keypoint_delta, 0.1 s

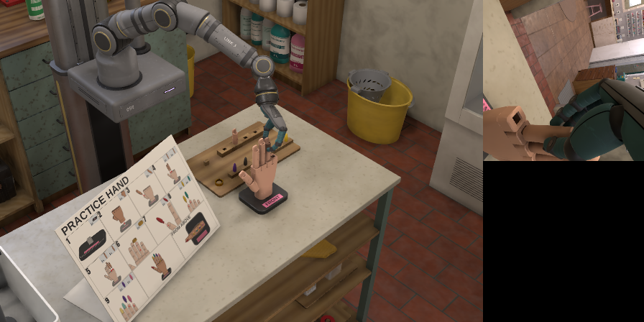R 74 1064 1363, -33 89 -31, 67 -1 -75, 12, tips 12 26 105, 18 50 106, 3 50 105. Base. Camera 1251, 0 63 77, 100 0 0

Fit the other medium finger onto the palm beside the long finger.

R500504500507501491492501508t501509498i500493497m500498499
